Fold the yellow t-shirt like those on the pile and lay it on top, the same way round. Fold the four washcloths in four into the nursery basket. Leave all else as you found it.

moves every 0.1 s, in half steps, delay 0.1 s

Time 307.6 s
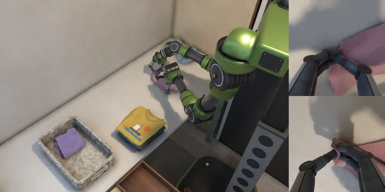C546 R523797594474597501596526495000t500493642i512508644m488508644e621743539 L543805559501600500494500600000t500500640i512498643m488496643e571746460

L484504484500508500500m500517491
L479504481500510500500
L477504477500510500500
L476504478500510500500
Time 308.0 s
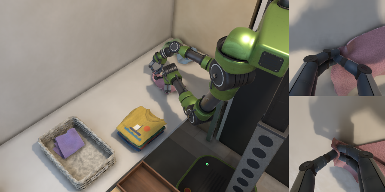C546 R523797594474597501596526495000t500493642i512508644m488508644e621743539 L541805558500600501498499600000t500500640i512498643m488496643e570746459

L476504478499510502500
L473504479499510502500
L472504478499510502500
L471504479500510500500
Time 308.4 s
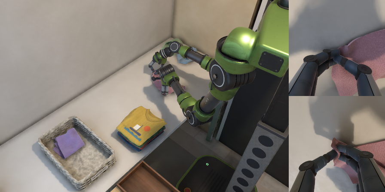C546 R523797594474597501596526495000t500493642i512508644m488508644e621743539 L537805555500600501503499600000t500500640i512498643m488496643e570746457

L468504480500510500500
L465504480500510500500
L459504481500510500500
L455504481500510500500
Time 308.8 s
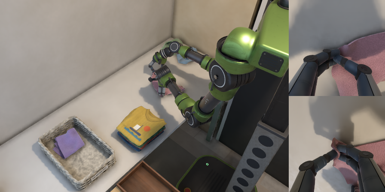C546 R523797594474597501596526495000t500493642i512508644m488508644e621743539 L532805552500600501508499600000t500500640i512498643m488496643e568747456

L454504482500510500500
L459504486500508500500
L466504489500508500500
L479504492
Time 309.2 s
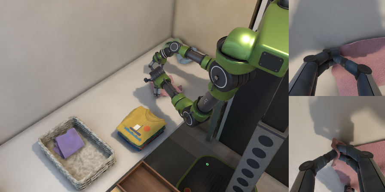C546 R523797594474597501596526495000t500493642i512508644m488508644e621743539 L525805550501600501513499599000t500500640i512498643m488496643e566746457

Lt500484490i500513493m500515492
L495498497499500502500t500489494i500509496m500511495
L498490496t500492496i500506497m500508496
L500480497499498502500t500496499i500503499m500505499
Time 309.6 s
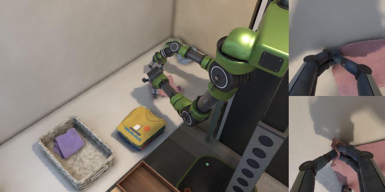C546 R523797594474597501596526495000t500493642i512508644m488508644e621743539 L523805550500600501514499599000t500501640i512498643m488496643e565746457

L500472497500496500500t500506503i500495502m500496502
L501468498500494500500t500513505i500490503m500491503
L501470498500494500500t500513504i500490502m500491502
L501472498498492499500t500512503i500489502m500490502
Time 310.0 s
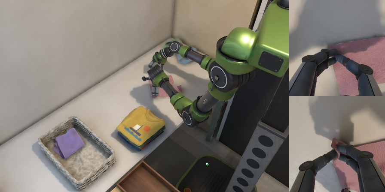C546 R522797594474597501596526495000t500493642i512508644m488508644e621743539 L523801549500600501512499599000t500509644i512492645m488491646e565746457

L500474500498490499500t500505501i500495501m500495501
L500474500497488500500t500507500i500493500m500493500
L500476500497488500500t500504500i500496500m500496500
L501476498499488502500t500507500i500493500m500493500
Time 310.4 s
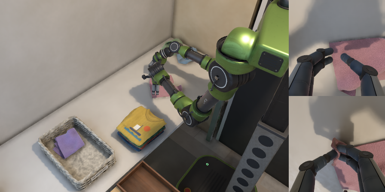C546 R522797594474597501596526495000t500493642i512508644m488508644e621743539 L523797549500600500507500600018t500518645i512483646m488483647e565746457

L501480498499490502500t500504500i500496500m500496500
L501486498500492500500t500506500i500494500m500494500
L503490500498494499500
hold
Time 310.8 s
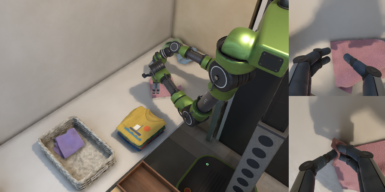C546 R523797594474597501596526495000t500493642i512508644m488508644e621743539 L523794549500600499502501600030t500525645i512477646m488477647e565746457

hold
Li500499500
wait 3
L500500500502504501500
L502502501502508501500
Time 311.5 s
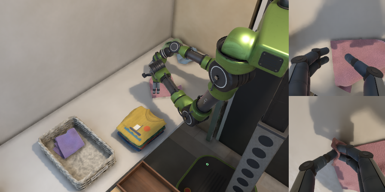C546 R523797594474597501596526495000t500493642i512508644m488508644e621743539 L523794549501600498501502600034t500526646i512475647m488475647e565746458

L502504501500516500500
L503506502500524500500
L504508505500534500500
L504512508500540500500
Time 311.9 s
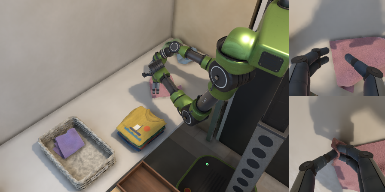C546 R523797594474597501596526495000t500493642i512508644m488508644e621743539 L523794550500600499509501600035t500526646i512475647m488475647e565745458

L505514506500546500500
L504514508500548500500
L504514508500550500500
L504516508500548500500
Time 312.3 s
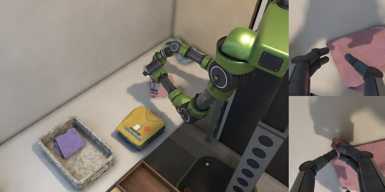C546 R523797594474597501596526495000t500493642i512508644m488508644e621743539 L524796551500600498532502595035t500526646i512475647m488475647e563744461

L505516506500544500500
L505516506501540498500
L505516503501532498500
L502516504501522498500
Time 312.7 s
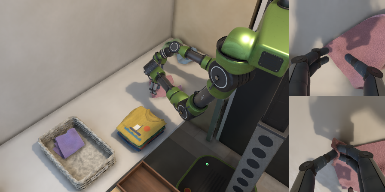C546 R523797594474597501596526495000t500493642i512508644m488508644e621743539 L524799552499600498553502585035t500526646i512475647m488475647e560742464

L502516501
L503516500500506500500
L503518500
L501518498
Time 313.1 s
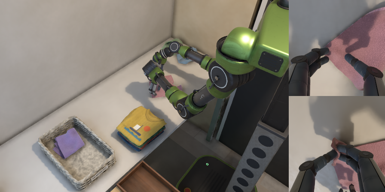C546 R523797594474597501596526495000t500493642i512508644m488508644e621743539 L525801553500600499559501580035t500526646i512475647m488475647e559742466

L501518498
L501516498
L501514498
L501510498
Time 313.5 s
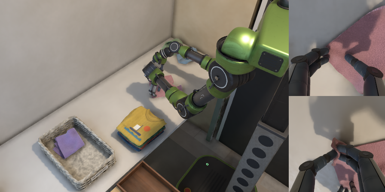C546 R523797594474597501596526495000t500493642i512508644m488508644e621743539 L525804553500600499560501580034t500526646i512475647m488475647e559741466

hold
L501506498
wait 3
Lt500496499i500503499m500504499
Lt500491498i500507499m500507499
Lt500489497i500509498m500509498
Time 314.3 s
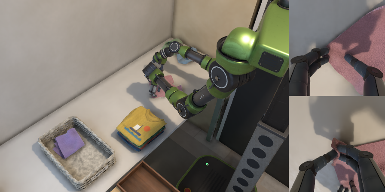C546 R523797594474597501596526495000t500493642i512508644m488508644e621743539 L525805553500600499560501580032t500525645i512475646m488476646e559741466

Lt500488497i500510498m500510498
Lt500491497i500508498m500509498
Lt500495499i500505499m500505499
Lt500500501i500501501m500502501
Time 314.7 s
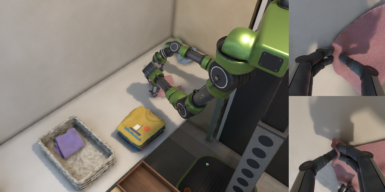C546 R523797594474597501596526495000t500493642i512508644m488508644e621743539 L525805553500600499560501580009t500512642i512485644m488486644e559741466

Lt500502502m500499501
Lt500503502i500498501m500498501
Lt500506503i500496502m500496502
Lt500507503m500495502
Lt500505502i500496502
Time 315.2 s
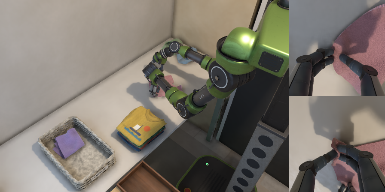C546 R523797594474597501596526495000t500493642i512508644m488508644e621743539 L525805553500600499560501580012t500515644i512485645m488486645e559741466

Lt500498500i500501500m500501500
Lt500493498i500505499m500506499
Lt500490497i500507498m500508498
Lt500490496i500508497m500509497
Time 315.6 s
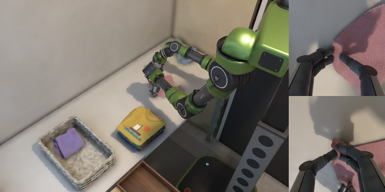C546 R523797594474597501596526495000t500493642i512508644m488508644e621743539 L525805553500600499560501580009t500513644i512486645m488487645e559741466

Lt500492497i500507498m500507498
Li500505499
hold
Lt500495499i500504499m500504499
Lt500494498i500505499
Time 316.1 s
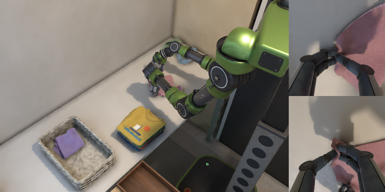C546 R523797594474597501596526495000t500493642i512508644m488508644e621743539 L525805553500600499560501580000t500505641i512493644m488494644e559741466

Lt500492497i500507498m500507498
Lt500490495i500509497m500508497
Lt500487493i500511495m500511495
Lt500480488i500516492m500517492
Lt500479487i500516491m500518491
Li500516492
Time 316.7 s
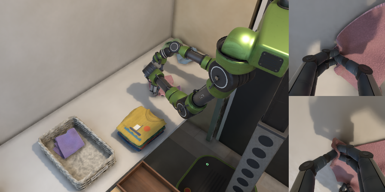C546 R523797594474597501596526495000t500493642i512508644m488508644e621743539 L525805553500600499560501580000t500503641i512497643m488496644e559741466

hold
hold
Lt500481488i500516491m500517491
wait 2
L501494498
L501486498m500516491
L501476498t500487493i500511495m500511495
L501472498t500502501i500499500m500498500
